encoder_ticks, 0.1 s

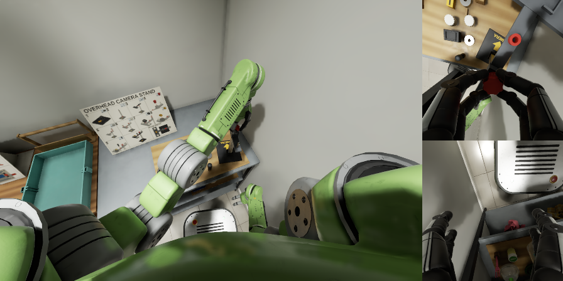R joints 21 -23 2 79 161 68 51, 216 -250 647, 0 0 -100, 0 100 0, 126, tips 18 -74 147, 18 74 147, -18 74 147, -18 -74 147. L joints -44 23 78 11 123 145 -75, 457 -166 1153, 0 -1 -100, 48 -88 1, 10, tips 20 12 145, 18 -14 145, -18 -11 145, -18 14 146. Torso joints 829. Base. Head -7 59. Camera 99 -10 1661, 52 -7 -85, -13 -99 0
2284,1781,2073,2950,3883,2824,2623,126,18,-74,147,18,74,147,-18,74,147,-18,-74,147,1550,2309,2934,2169,3448,3692,1194,10,20,12,145,18,-14,145,-18,-11,145,-18,14,146,829,0,0,2048,1965,2716

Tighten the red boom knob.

2284,1781,2073,2950,3883,2824,2623,126,18,-74,147,18,74,147,-18,74,147,-18,-74,147,1550,2313,2933,2165,3449,3692,1186,0,19,8,143,18,-3,141,-18,-3,141,-18,3,142,829,0,0,2048,1965,2716
